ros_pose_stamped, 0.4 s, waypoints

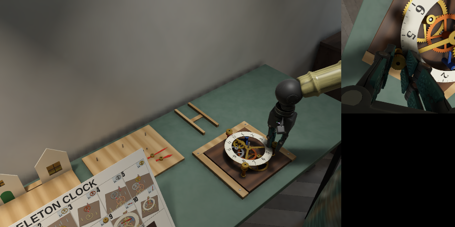R 550 -381 85, 0 0 -100, 95 32 0, 22. Base. Camera 80 381 918, 65 -41 -64, -56 -83 -3
pose: {position: {x: 0.5500, y: -0.3810, z: 0.0851}, orientation: {x: -0.584, y: -0.812, z: 0.001, w: 0.001}}
gripper: {position: 0.0215}
base: {forward: 0.0000, left: 0.0000, turn_left: 0.000}

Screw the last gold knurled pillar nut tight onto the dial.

pose: {position: {x: 0.5510, y: -0.3811, z: 0.0855}, orientation: {x: -0.736, y: -0.677, z: -0.001, w: 0.000}}
gripper: {position: 0.0356}
